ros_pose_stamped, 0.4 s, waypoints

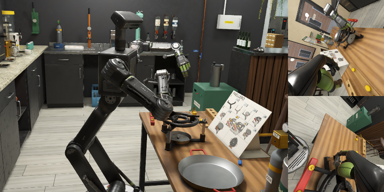R 295 31 170, 14 -31 -94, 8 95 -30, 0, tips 33 78 94, 29 106 123, 5 40 64, -10 38 58, -22 38 54. L 403 429 311, 42 -3 -90, -14 99 -10, 26, tips 16 -26 125, 24 -67 125, 6 -67 125, -10 -40 66, -21 -39 60. Base. Camera 409 -1615 734, -14 95 -28, 99 16 5
right_pose: {position: {x: 0.2946, y: 0.0308, z: 0.1704}, orientation: {x: 0.031, y: 0.985, z: -0.153, w: 0.073}}
right_gripper: {position: 0.0000}
right_thumb: {thumb_x: 0.0327, thumb_y: 0.0782, thumb_z: 0.0943}
right_index: {index_x: 0.0288, index_y: 0.1060, index_z: 0.1227}
right_middle: {middle_x: 0.0055, middle_y: 0.0402, middle_z: 0.0640}
right_ring: {ring_x: -0.0099, ring_y: 0.0376, ring_z: 0.0584}
right_little: {little_x: -0.0217, little_y: 0.0377, little_z: 0.0544}
left_pose: {position: {x: 0.4033, y: 0.4291, z: 0.3112}, orientation: {x: -0.080, y: 0.973, z: -0.034, w: 0.215}}
left_gripper: {position: 0.0264}
left_thumb: {thumb_x: 0.0155, thumb_y: -0.0260, thumb_z: 0.1246}
left_index: {index_x: 0.0237, index_y: -0.0673, index_z: 0.1254}
left_middle: {middle_x: 0.0063, middle_y: -0.0675, middle_z: 0.1250}
left_ring: {ring_x: -0.0099, ring_y: -0.0399, ring_z: 0.0658}
left_little: {little_x: -0.0211, little_y: -0.0387, little_z: 0.0599}
base: {forward: 0.0000, left: 0.0000, turn_left: 0.000}

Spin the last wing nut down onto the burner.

right_pose: {position: {x: 0.3177, y: 0.0446, z: 0.1704}, orientation: {x: 0.031, y: 0.985, z: -0.152, w: 0.078}}
right_thumb: {thumb_x: 0.0326, thumb_y: 0.0783, thumb_z: 0.0942}
right_index: {index_x: 0.0300, index_y: 0.1130, index_z: 0.1199}
right_middle: {middle_x: 0.0055, middle_y: 0.0399, middle_z: 0.0647}
right_ring: {ring_x: -0.0099, ring_y: 0.0376, ring_z: 0.0582}
right_little: {little_x: -0.0218, little_y: 0.0371, little_z: 0.0551}
left_pose: {position: {x: 0.4034, y: 0.4288, z: 0.3113}, orientation: {x: -0.080, y: 0.973, z: -0.035, w: 0.215}}
left_gripper: {position: 0.0269}
left_thumb: {thumb_x: 0.0152, thumb_y: -0.0255, thumb_z: 0.1242}
left_index: {index_x: 0.0237, index_y: -0.0677, index_z: 0.1255}
left_middle: {middle_x: 0.0063, middle_y: -0.0680, middle_z: 0.1257}
left_ring: {ring_x: -0.0100, ring_y: -0.0407, ring_z: 0.0651}
left_little: {little_x: -0.0208, little_y: -0.0386, little_z: 0.0600}
base: {forward: 0.0000, left: 0.0004, turn_left: -0.001}
